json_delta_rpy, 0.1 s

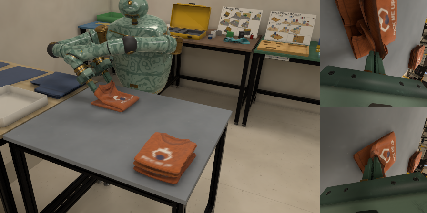R 411 -7 73, 18 62 -77, 1 78 63, 3. L 547 -2 72, 0 62 -78, 36 73 58, 2. Base. Camera 1638 845 686, -81 -36 -45, -42 91 3

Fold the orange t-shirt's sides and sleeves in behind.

{"right": {"position": {"x": -0.4, "y": -1.3, "z": -4.5}, "rotation": {"roll": 0.2, "pitch": 0.1, "yaw": 0.2}, "grip": 0.05}, "left": {"position": {"x": 0.0, "y": -0.9, "z": -4.7}, "rotation": {"roll": 0.2, "pitch": -1.3, "yaw": 1.8}, "grip": 0.00}}
